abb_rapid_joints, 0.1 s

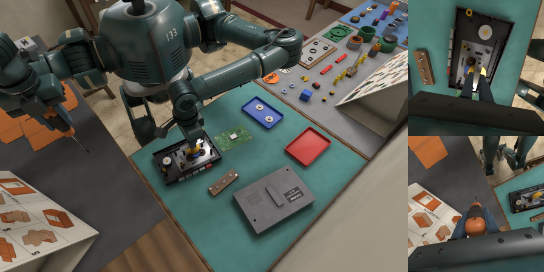R joints 133 70 -91 121 -54 116 -123, 291 -295 250, -3 0 -100, -3 100 0, 32. L joints 102 18 -95 109 -80 85 4, 369 8 68, 1 0 -100, -100 -8 -1, 13. Torso joints 264. Base. Camera 756 -77 676, -53 18 -83, 39 92 -5
T_ROB_R: MoveAbsJ [132.6,70.0,-91.2,120.6,-54.0,115.6,-122.7], vmax, fine, tool0;
T_ROB_R: g_MoveTo 31.5;
T_ROB_L: MoveAbsJ [101.9,18.1,-95.2,108.7,-80.5,85.1,4.4], vmax, fine, tool0;
T_ROB_L: g_MoveTo 12.9;
Set_torso [263.6];
Set_base [0.0,0.0,0.0];

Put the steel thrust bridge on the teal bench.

T_ROB_R: MoveAbsJ [132.6,70.0,-91.2,120.5,-54.0,115.6,-122.8], vmax, fine, tool0;
T_ROB_R: g_MoveTo 0.5;
T_ROB_L: MoveAbsJ [102.5,15.1,-94.0,101.6,-78.9,87.0,0.3], vmax, fine, tool0;
T_ROB_L: g_MoveTo 0.0;
Set_base [-0.2,0.0,0.0];
